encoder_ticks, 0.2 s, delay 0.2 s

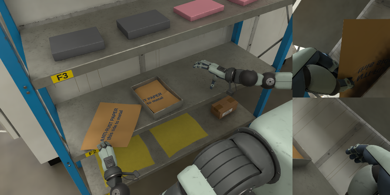R joints 38 56 116 112 -9 23 -117, 564 -138 664, 58 33 -74, 68 30 67, 81, tips 12 -24 95, 18 102 96, 3 103 97, -10 104 94. L joints 5 54 122 80 -68 -13 -118, 498 375 583, 94 -2 -35, -35 5 -94, 0, tips 13 -31 106, 18 -42 105, 3 -39 106, -10 -38 102. Torso joints 478. Camera -69 429 1336, 66 -29 -69, -46 -89 -6
2482,2689,3370,3324,1943,2306,722,81,12,-24,95,18,102,96,3,103,97,-10,104,94,2100,2660,3437,2956,1276,1898,705,0,13,-31,106,18,-42,105,3,-39,106,-10,-38,102,478

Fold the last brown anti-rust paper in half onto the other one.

2482,2689,3370,3324,1943,2305,722,81,13,-24,96,18,102,96,3,103,97,-10,104,94,2162,2875,3408,3194,1407,1986,661,0,13,-38,104,18,-39,105,3,-37,105,-10,-39,102,479
